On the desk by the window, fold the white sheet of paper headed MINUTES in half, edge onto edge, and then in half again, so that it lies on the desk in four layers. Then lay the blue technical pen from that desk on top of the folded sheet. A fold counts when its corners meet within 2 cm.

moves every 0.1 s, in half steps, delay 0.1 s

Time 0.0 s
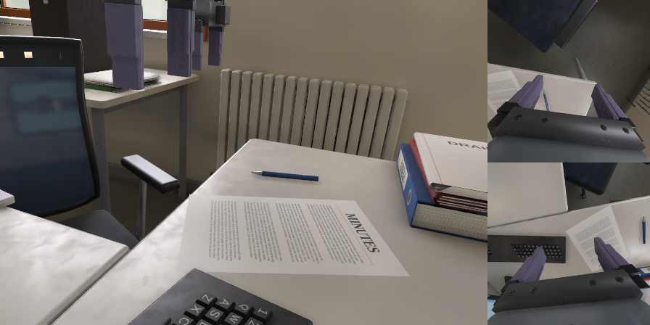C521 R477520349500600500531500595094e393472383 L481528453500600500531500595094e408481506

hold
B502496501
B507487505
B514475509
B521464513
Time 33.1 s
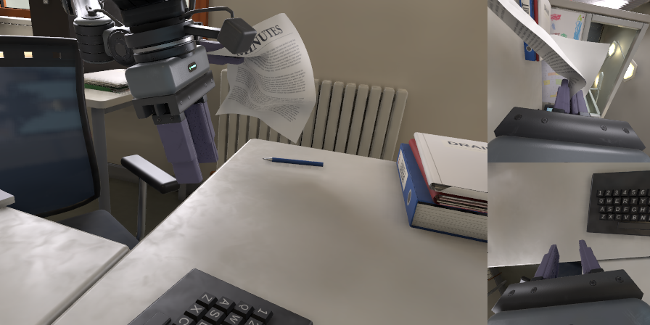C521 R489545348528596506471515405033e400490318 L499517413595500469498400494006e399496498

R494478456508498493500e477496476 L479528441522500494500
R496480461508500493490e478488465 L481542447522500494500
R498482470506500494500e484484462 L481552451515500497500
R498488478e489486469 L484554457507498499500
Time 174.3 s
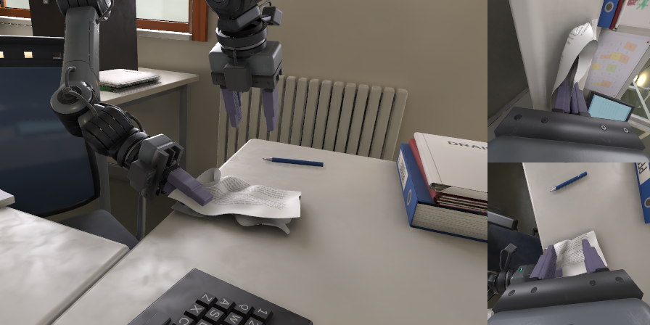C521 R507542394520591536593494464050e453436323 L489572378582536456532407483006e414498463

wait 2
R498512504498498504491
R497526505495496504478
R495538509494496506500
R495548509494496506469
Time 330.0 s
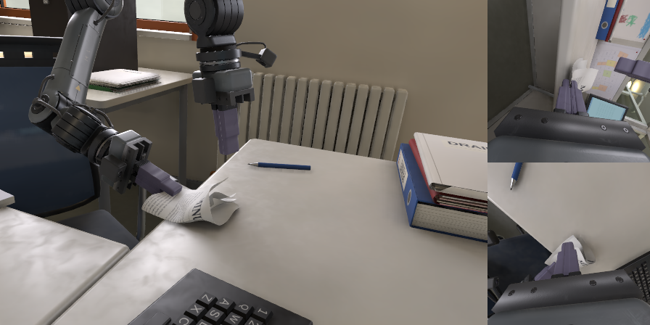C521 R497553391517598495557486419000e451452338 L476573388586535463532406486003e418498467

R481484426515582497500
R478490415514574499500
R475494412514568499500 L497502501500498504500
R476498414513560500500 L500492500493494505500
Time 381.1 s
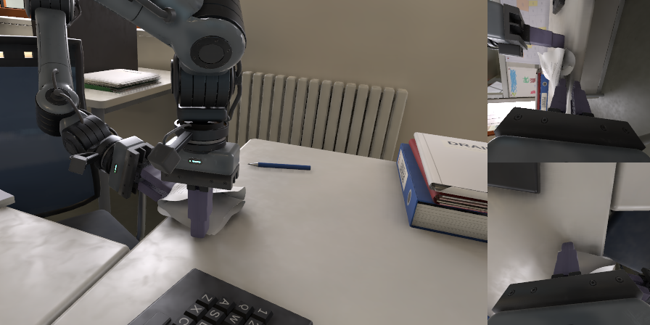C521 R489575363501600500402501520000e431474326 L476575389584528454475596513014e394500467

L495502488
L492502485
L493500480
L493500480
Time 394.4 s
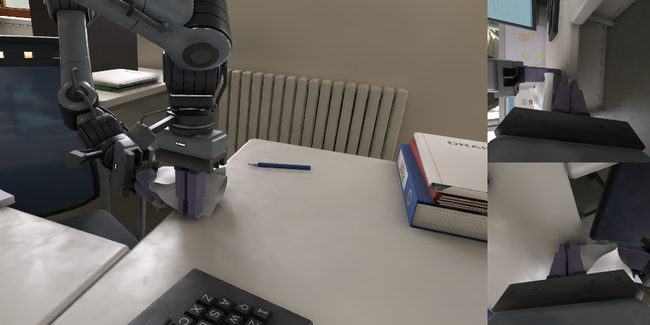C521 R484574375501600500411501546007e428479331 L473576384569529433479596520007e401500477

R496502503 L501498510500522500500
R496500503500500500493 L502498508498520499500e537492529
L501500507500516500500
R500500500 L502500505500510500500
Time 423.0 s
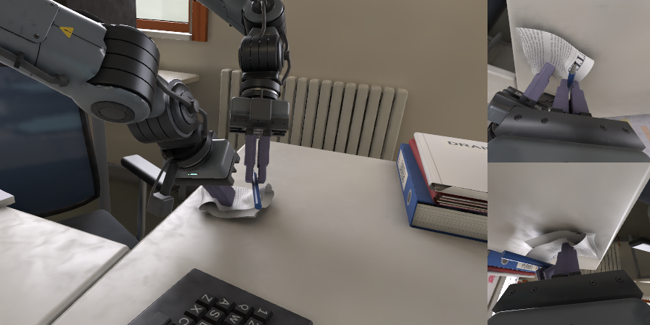C521 R498573386540576551410522538000e411486319 L508564383500584445600500500009e457476467

L498518499
L498510499
hold
hold
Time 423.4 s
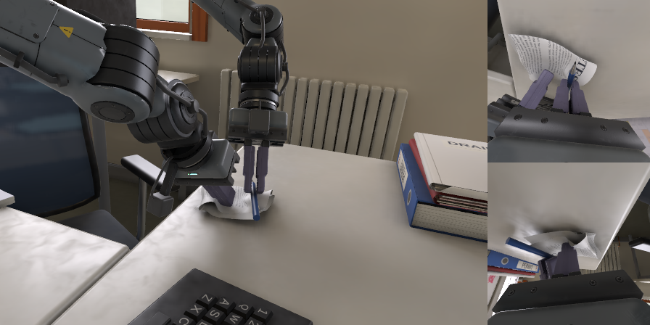C521 R498573386540576551410522538000e411486319 L508568383500584445600500500009e457476464

hold
L498506499
L497512496
L497514494
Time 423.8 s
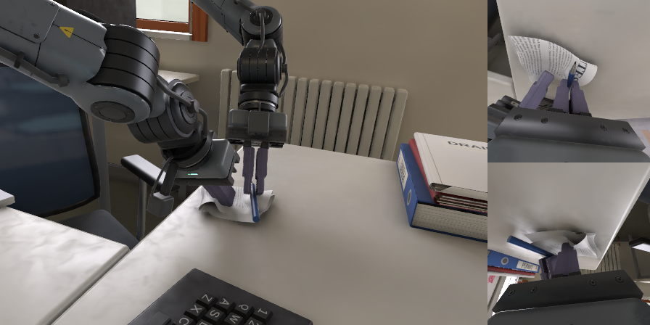C521 R498573386540576551410522538000e411486319 L508569383500584445600500500009e457476464

L496512495
L495512497
L495512497
hold
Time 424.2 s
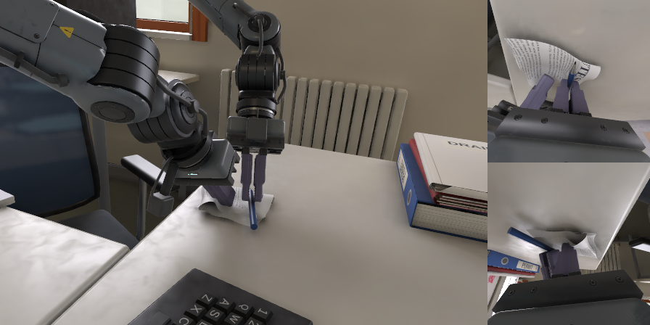C521 R498573386540576551410522538000e411486319 L507571382500584445600500500009e457476461

hold
hold
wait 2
R494498494
R492494489
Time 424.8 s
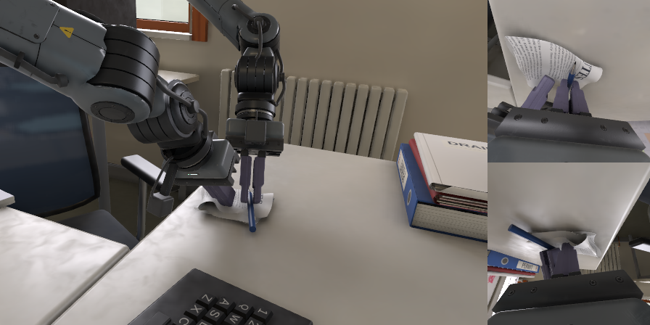C521 R498573386540576551410522538000e411486319 L507572382500584445600500500009e456476460

R492488482
R492484477498500499500
R494482474494502499500
R497484471489502499500
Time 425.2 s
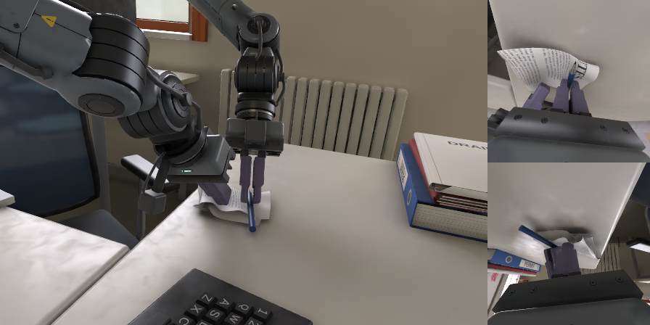C521 R496570381540577549410523538000e408485315 L507572382500584445600500500009e456476460

R499486472483504498500
R502488471477506497500
R502494476476506498500
R504498480475508500500
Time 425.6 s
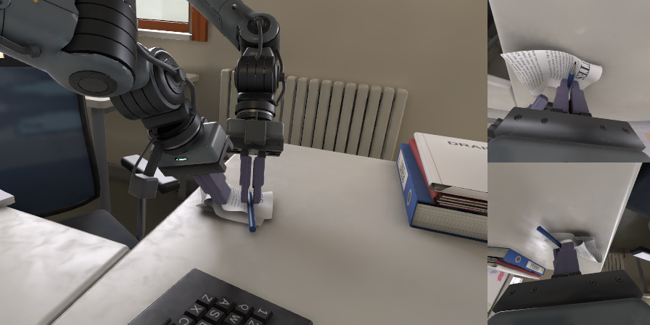C521 R496567375543582537412530537000e406484311 L507572382500584445600500500009e456476460

R507502483471508503500
R508506486469510503500
R508506489466512504500
R505508491466510504500
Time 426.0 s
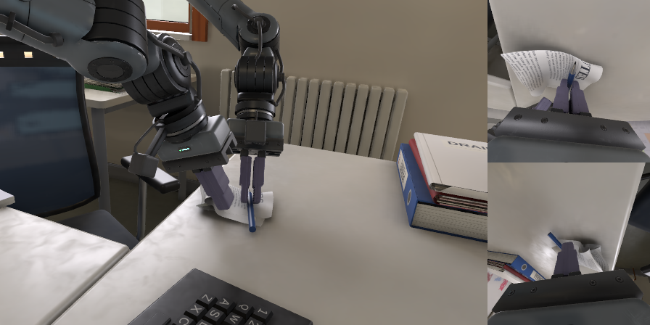C521 R498568371543589514414536536000e409484313 L507572382500584445600500500009e456476460

R506510494469508506500
R506514494473508508500
R504520497479506509500
R500526500485504510500
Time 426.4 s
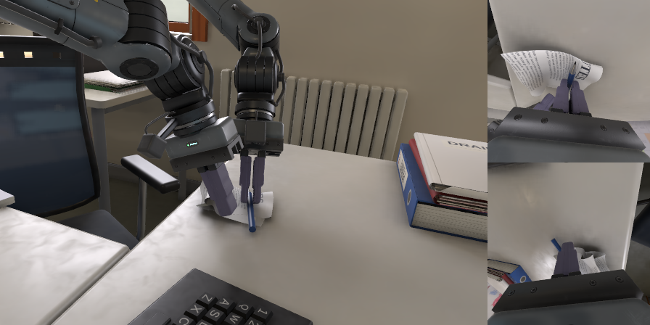C521 R499570370539592492414539533000e415484321 L507572382500584445600500500009e456476460

R498524499
R500518500
hold
hold
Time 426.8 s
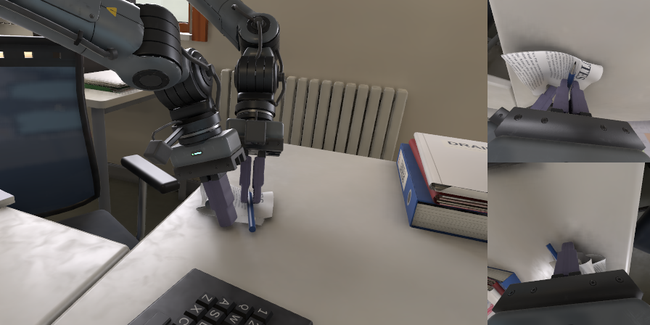C521 R499574370535593487413538532000e418485326 L507572382500584445600500500009e456476460

hold
R498498499
R500492500
R500492504
R501496512
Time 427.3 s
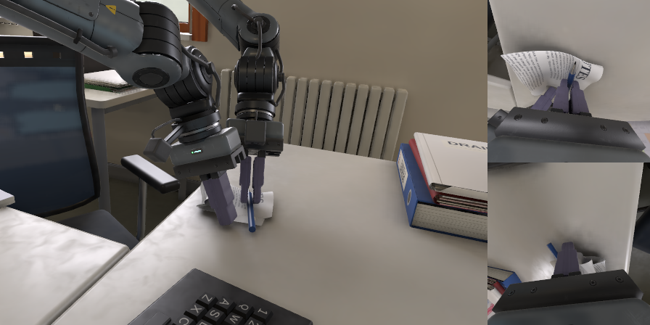C521 R499573370535593487413537532000e417485326 L507572382500584445600500500009e456476460

R500506509 L500502500
R500512504e509496505
R500508500
hold
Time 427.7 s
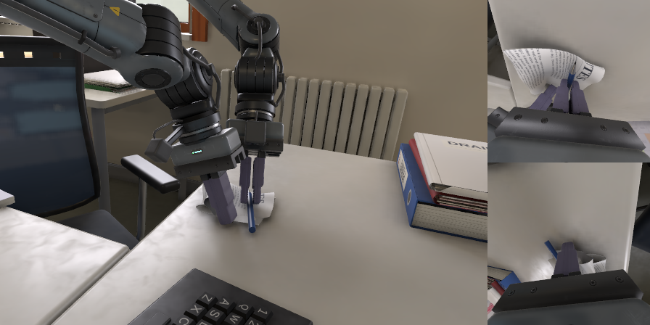C521 R499574372535593487413538532000e418484327 L507572382500584445600500500009e456476460

L498502499500502500500
hold
L498500495500504500500
R498504499 L495500493500506500500
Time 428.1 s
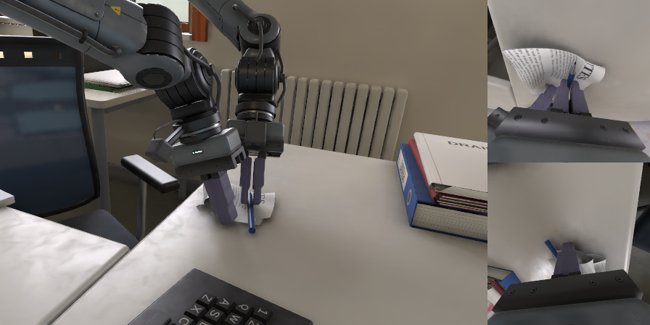C521 R499574372535593487413538532000e419484327 L507572381499584446600500499009e457475459

L496500491500506500500
L495500493500506500500
L495500493500506500500
L494502494500506500500
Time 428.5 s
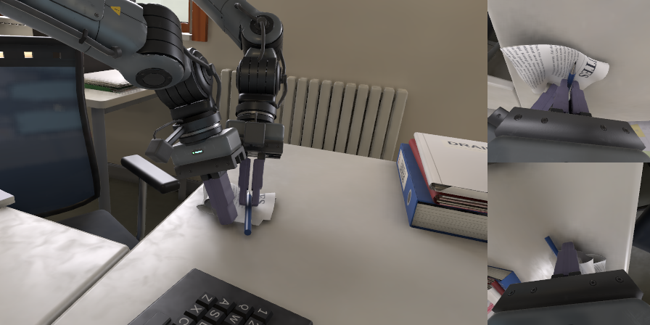C521 R499574372535593487413538532000e419484327 L506572380497584446600500494009e458474455

L496500495
L497500496500502500500
hold
hold
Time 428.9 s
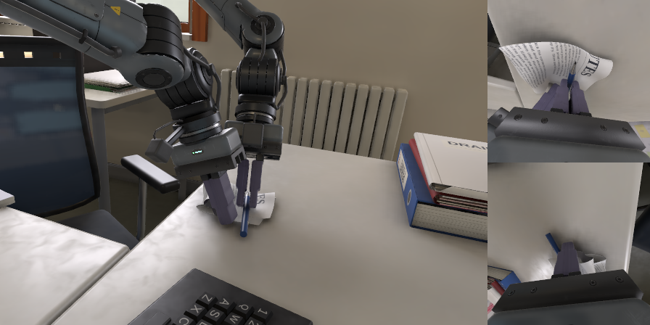C521 R499574372535593487413538532000e419484327 L505572379495584446600500491009e458472453

L500500500
hold
hold
L499496502
L501492503
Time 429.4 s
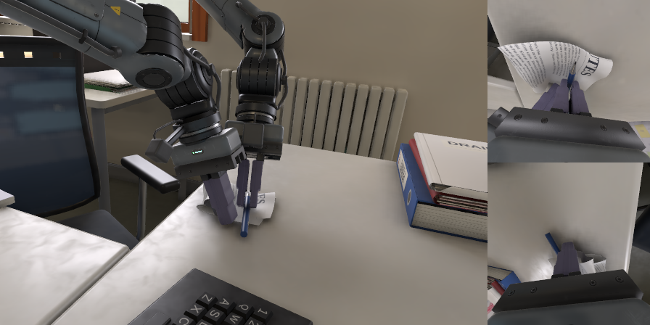C521 R499574372535593487413538532000e419484327 L505572378495584446600500491009e458472452

L501488507
L501486512
L502488517
L503490520
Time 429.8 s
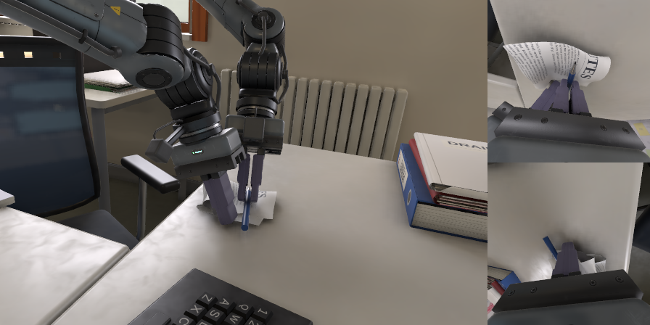C521 R499574372535593488413538532000e419484327 L505570380495584446600500491009e458474457

L502494522
L502498522
L504506518
L503512511
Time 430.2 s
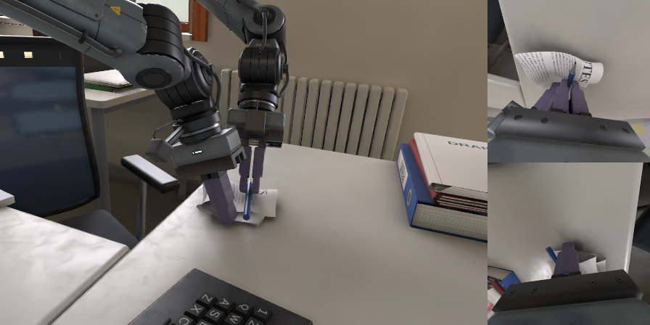C521 R499574372535593487413538532000e419484327 L506568385495584446600500491009e458475463

L501516503
L499514497
L500510496
L499508497
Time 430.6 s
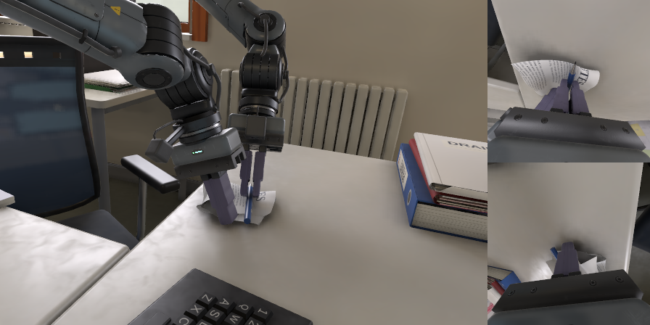C521 R499574372535593487413538532000e419484327 L506571385495584446600500491009e458474461

L499504497
hold
hold
hold
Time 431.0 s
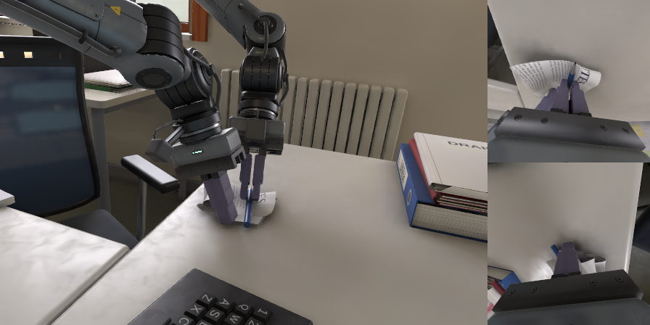C521 R499574372535593487413538532000e419484327 L506572385495584446600500491009e458474459

hold
L499502502500500500509
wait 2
L500500500
L500500500500500500504
hold
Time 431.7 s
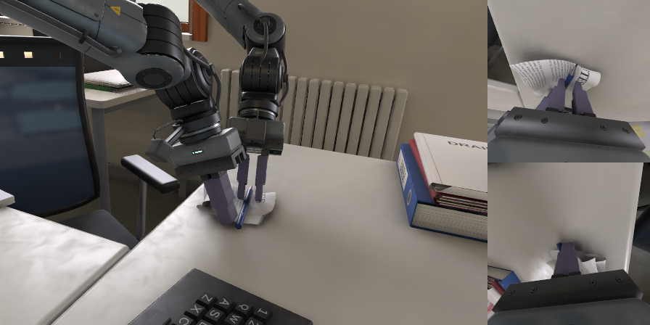C521 R499574372535593487413538532000e419484327 L506572385495584446600500491018e458474459

hold
hold
hold
L499496502
L499490502
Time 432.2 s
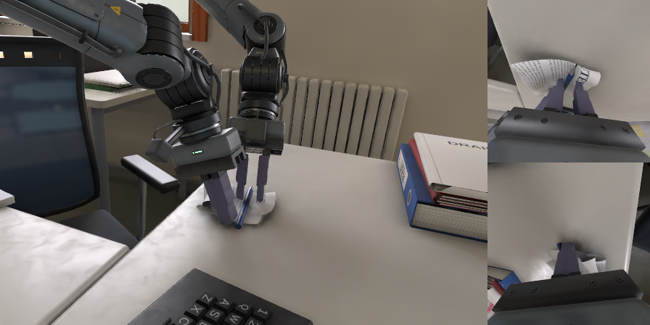C521 R499574372535593487413538532000e419484327 L506572385495584446600500491022e458474459

L500482504
L499472506
L502464513
L502458517
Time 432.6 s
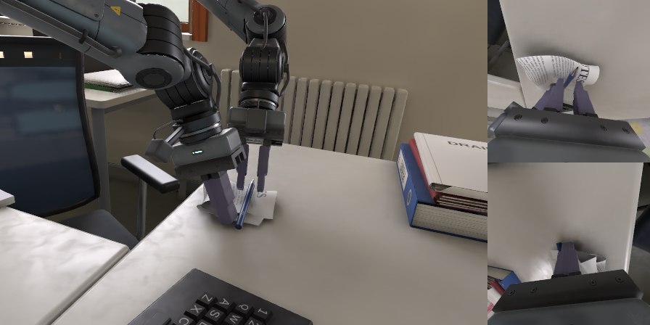C521 R499574372535593488413538532000e419484327 L506567386495584446600500491022e458475464

L500460521
L500464521
L500472516
L500480513
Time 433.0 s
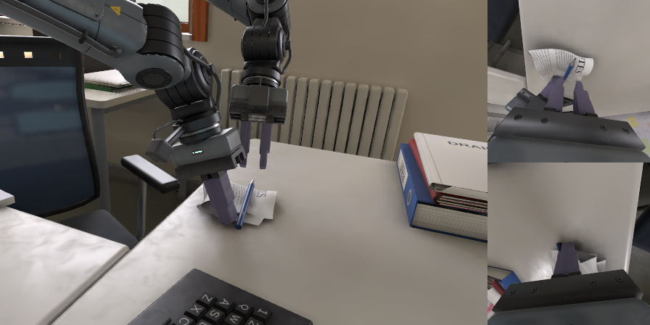C521 R499574372535593488413538532000e419484327 L507559391496584446600500491022e458476474

L501490507
hold
hold
L498500499
hold
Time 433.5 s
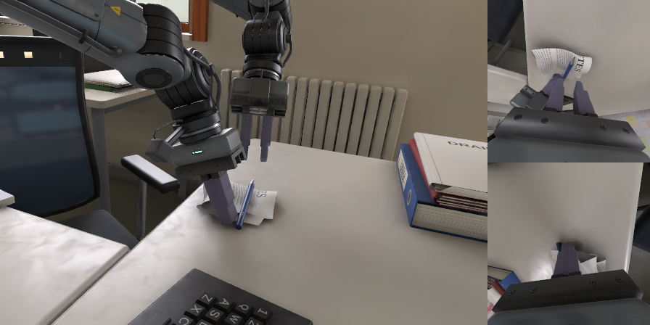C521 R499574372535593487413538532000e419484327 L507557392495584446600500491022e458476476

R498502499
R496500498
R496496495
R493490492
R491490486
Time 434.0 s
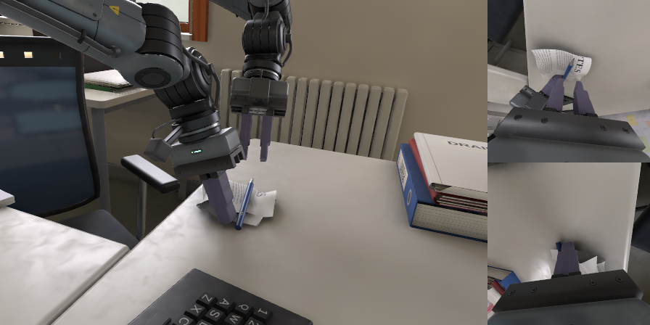C521 R499574371535593487413537532000e418484326 L507557392495584446600500491022e458476476

R492492482
R493494480
R492496482
R492498485
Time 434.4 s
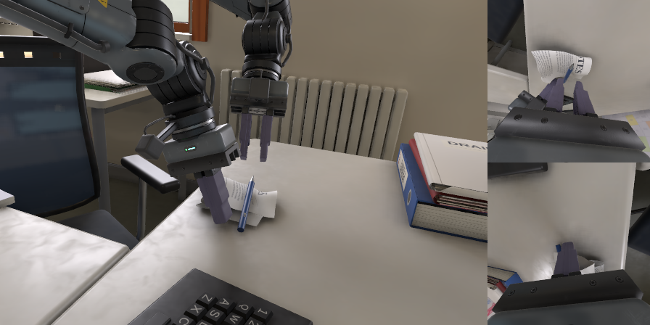C521 R497572368535593487413537532000e416484322 L507557392495584446600500491022e458476476

R495500488
hold
hold
hold
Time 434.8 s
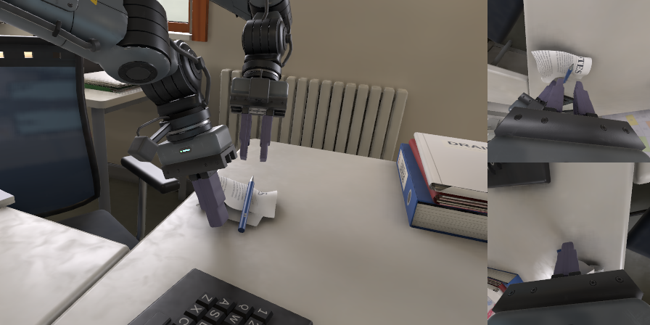C521 R496572365535593487413537532000e415484320 L507557392495584446600500491022e458476476

R498498499502500501500
R499494497507498499500
R497490496519496499500
R497486494528496499511
